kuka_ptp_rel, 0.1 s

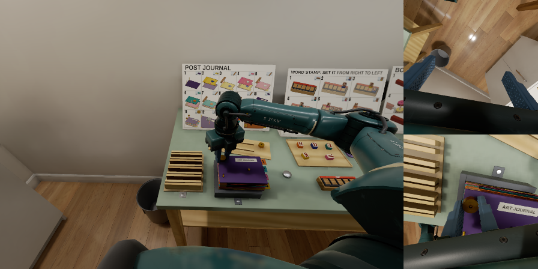R joints 62 52 -70 107 -107 93 51, 436 -240 92, 1 0 -100, 1 -100 0, 24. L joints 0 125 27 112 -47 98 -147, 321 329 415, 0 0 -100, 0 100 0, 110. Torso joints 406. Base. Head -22 42. Camera 107 -31 541, 69 -28 -67, -37 -93 0

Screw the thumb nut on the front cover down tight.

R: PTP_REL {A1 -0.14, A2 -0.04, A3 0.18, A4 -0.01, A5 -0.07, A6 0.11, A7 2.06}
R: GRIP(0.0)
